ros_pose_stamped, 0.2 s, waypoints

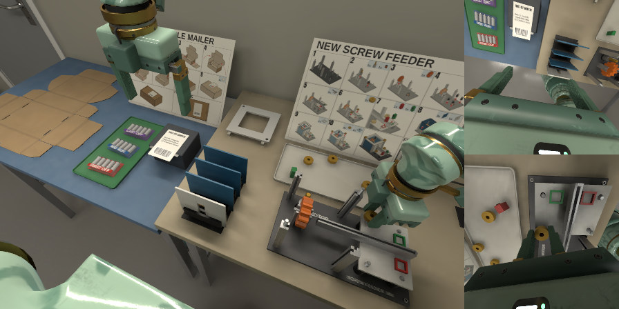R 451 -166 923, 0 -1 -100, -96 -27 0, 27. L 394 293 1134, 0 0 -100, 0 -100 0, 110. Base. Camera 132 30 1383, 59 26 -76, 39 -92 0
right_pose: {position: {x: 0.4508, y: -0.1657, z: 0.9233}, orientation: {x: 0.797, y: -0.604, z: 0.003, w: 0.002}}
right_gripper: {position: 0.0267}
left_pose: {position: {x: 0.3936, y: 0.2930, z: 1.1341}, orientation: {x: 1.000, y: 0.001, z: 0.000, w: 0.000}}
left_gripper: {position: 0.1100}
base: {forward: 0.0000, left: 0.0000, turn_left: 0.000}

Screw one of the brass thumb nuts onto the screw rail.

right_pose: {position: {x: 0.4508, y: -0.1659, z: 0.9183}, orientation: {x: 0.792, y: -0.611, z: 0.001, w: 0.001}}
right_gripper: {position: 0.0000}
left_pose: {position: {x: 0.3940, y: 0.2935, z: 1.1336}, orientation: {x: 1.000, y: 0.001, z: 0.000, w: 0.000}}
